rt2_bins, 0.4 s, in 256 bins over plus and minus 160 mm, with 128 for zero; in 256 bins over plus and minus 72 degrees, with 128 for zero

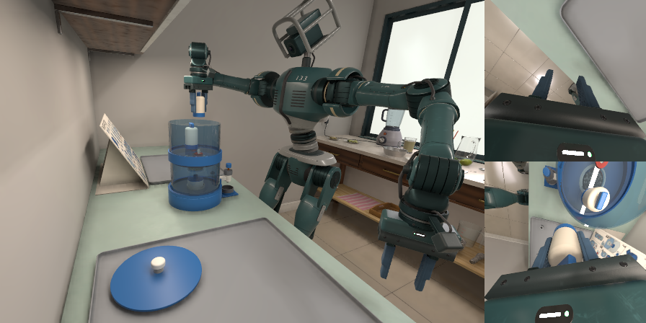R 473 -143 333, -1 0 -100, 96 29 -1, 45. L 429 617 84, 1 0 -100, 42 -91 1, 46. Base. Camera 913 715 407, -59 -75 -28, -80 60 6

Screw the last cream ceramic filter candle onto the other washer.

0 162 193 129 128 128 165 173 128 128 128 128 128 128 148 128 128 128
